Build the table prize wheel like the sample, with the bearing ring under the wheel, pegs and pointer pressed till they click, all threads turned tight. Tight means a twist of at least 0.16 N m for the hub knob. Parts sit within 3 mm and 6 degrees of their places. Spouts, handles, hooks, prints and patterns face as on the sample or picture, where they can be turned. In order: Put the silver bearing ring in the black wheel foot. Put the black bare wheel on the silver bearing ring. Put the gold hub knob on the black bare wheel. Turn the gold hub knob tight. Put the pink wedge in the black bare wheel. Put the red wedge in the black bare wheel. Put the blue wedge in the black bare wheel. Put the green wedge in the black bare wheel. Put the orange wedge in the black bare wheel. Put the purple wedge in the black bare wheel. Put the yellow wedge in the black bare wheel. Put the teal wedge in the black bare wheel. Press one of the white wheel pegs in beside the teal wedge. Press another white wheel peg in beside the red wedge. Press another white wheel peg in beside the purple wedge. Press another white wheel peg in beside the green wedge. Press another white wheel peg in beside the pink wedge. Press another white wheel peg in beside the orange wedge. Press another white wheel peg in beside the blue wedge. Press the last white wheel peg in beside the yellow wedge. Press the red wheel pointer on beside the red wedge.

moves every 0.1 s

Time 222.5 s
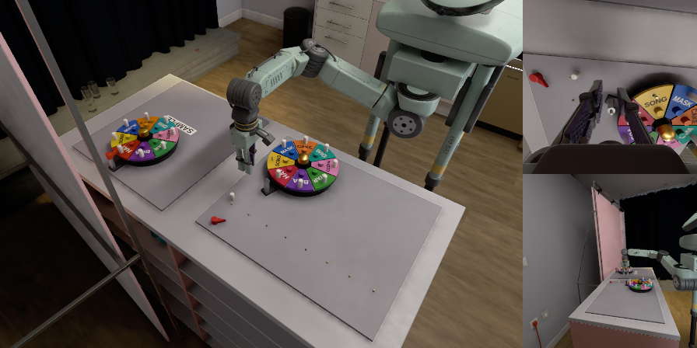C546 R487688438501600500553500585024e536643512

R471512467e483508461
R478512475e488507469
R484514483
R490515490
R495510496
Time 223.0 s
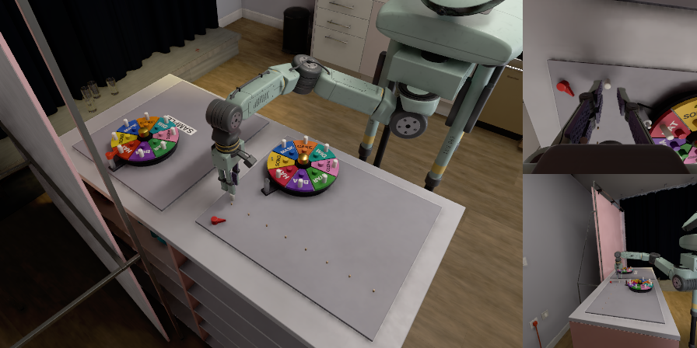C546 R476694426501600500553500585024e530647497

R499504498
hold
hold
hold
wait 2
R500505500
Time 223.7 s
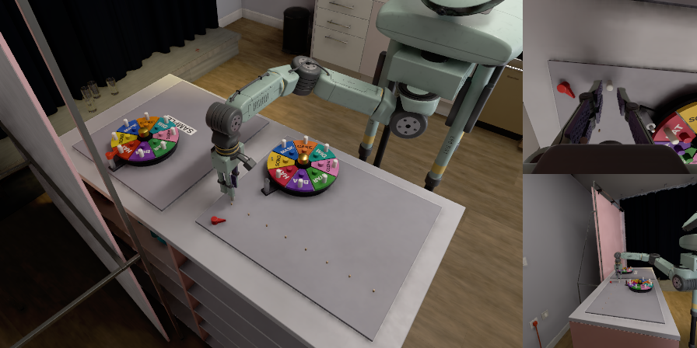C546 R476695425500600500553500585024e530647497

R500511500
R500517500
R500519500
R500516500
R500510500
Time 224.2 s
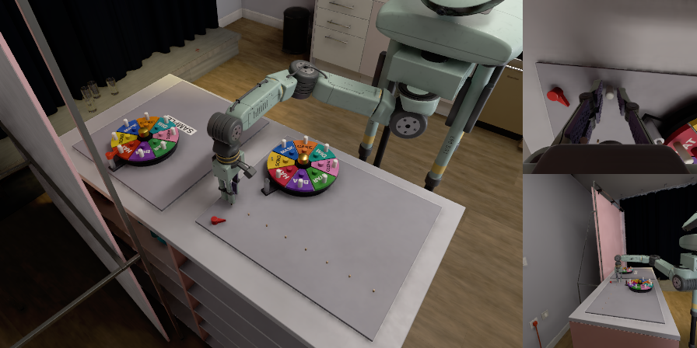C546 R476703425500600500553500585024e529651498

R500505500
hold
hold
R500500500500500500476
hold
hold
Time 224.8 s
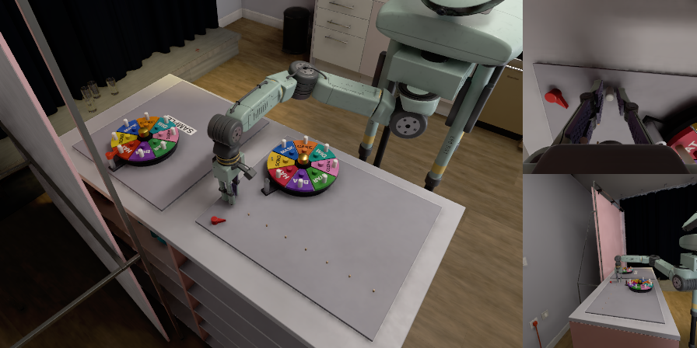C546 R476704425500600500553500585020e529652498

hold
hold
hold
hold
hold
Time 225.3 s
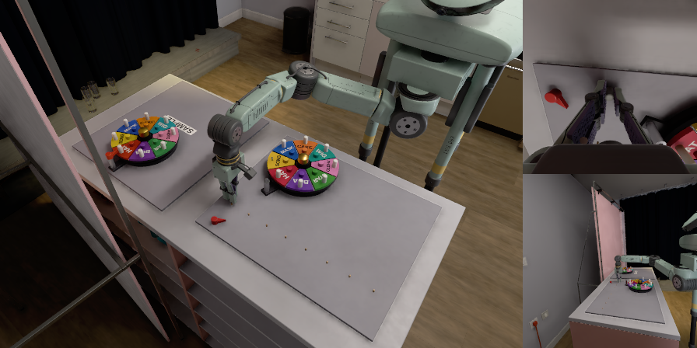C546 R476704425500600500553500585012e529652498

R502495502
R506487506e504489506
R514480514
R524477525
R531478532
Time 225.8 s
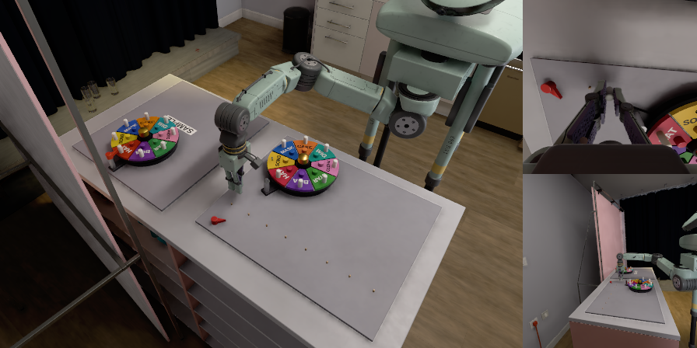C546 R482697431499600500553501585011e532647506

R533480535e520487540
R535482535e523486539
R535483536e525489538
R533485535e525493535
R530488531e524495531
